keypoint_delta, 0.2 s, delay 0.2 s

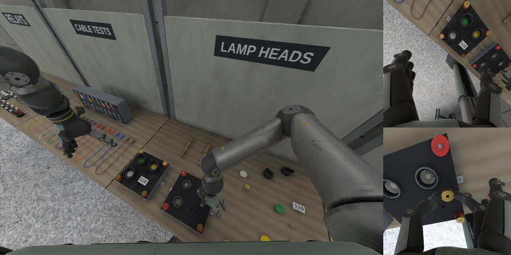R 76 698 169, 1 100 -1, 79 -1 -61, 20, tips 0 -19 144, 23 83 143, 0 19 146, -23 79 145. L -383 410 286, 0 100 -1, 98 0 18, 126, tips 0 76 145, 23 -74 147, 0 -74 147, -23 -74 147. Base. Camera 801, 0 73 69, 100 0 0

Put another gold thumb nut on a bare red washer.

R423488494507500472493500530t500513496i500499500m500480492r500500500 L500500500 B500500500
